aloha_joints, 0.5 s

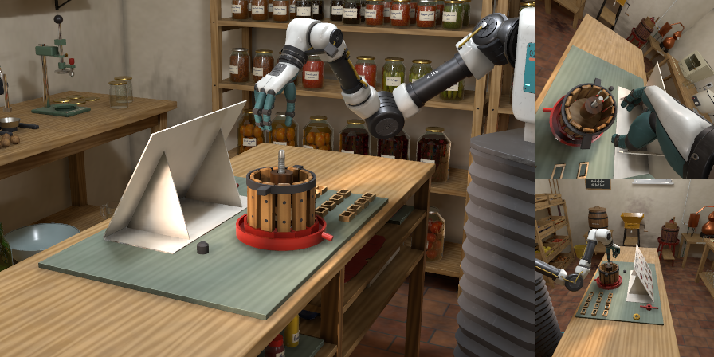R joints 36 36 107 45 -102 2, 518 -369 264, 0 0 -100, 98 21 0, 56, tips 15 11 125, 24 82 125, 7 83 125, -10 41 66, -21 39 60. Torso joints 415. Base. Camera 1415 1052 639, -50 -82 -29, -85 52 0
[0.621, 0.636, 1.876, 0.777, -1.773, 0.040, 0.58, 0.015, 0.011, 0.125, 0.024, 0.082, 0.125, 0.007, 0.083, 0.125, -0.010, 0.041, 0.066, -0.021, 0.039, 0.060, 0.415, 0.000, 0.000, 0.000]

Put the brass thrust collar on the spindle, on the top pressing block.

[0.622, 0.636, 1.876, 0.777, -1.773, 0.040, 0.58, 0.015, 0.011, 0.125, 0.024, 0.083, 0.125, 0.007, 0.083, 0.125, -0.010, 0.041, 0.066, -0.021, 0.039, 0.059, 0.415, -0.039, -0.070, 0.081]
